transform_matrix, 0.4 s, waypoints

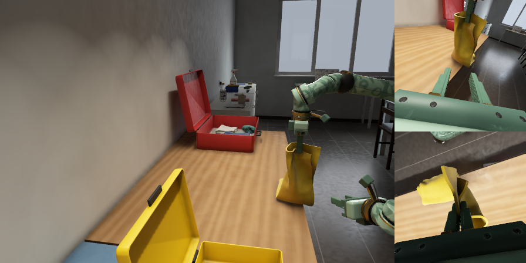R 562 -79 240, -1 -2 -100, 13 99 -2, 5. L 469 182 167, 34 -91 -25, -94 -35 0, 39. Base. Camera 767 1111 621, 15 -95 -26, -99 -16 -1
right matrix: -0.991 0.131 -0.010 0.562 0.131 0.991 -0.018 -0.079 0.008 -0.019 -1.000 0.240; gripper: 0.005
left matrix: 0.087 -0.937 0.339 0.469 -0.234 -0.350 -0.907 0.182 0.968 0.000 -0.250 0.167; gripper: 0.039
base: 0.000 0.000 0.000

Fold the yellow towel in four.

right matrix: -0.991 0.133 -0.012 0.550 0.133 0.991 -0.019 -0.088 0.009 -0.020 -1.000 0.241; gripper: 0.003
left matrix: 0.087 -0.937 0.339 0.469 -0.234 -0.350 -0.907 0.182 0.968 -0.001 -0.250 0.167
base: 0.011 0.008 0.000
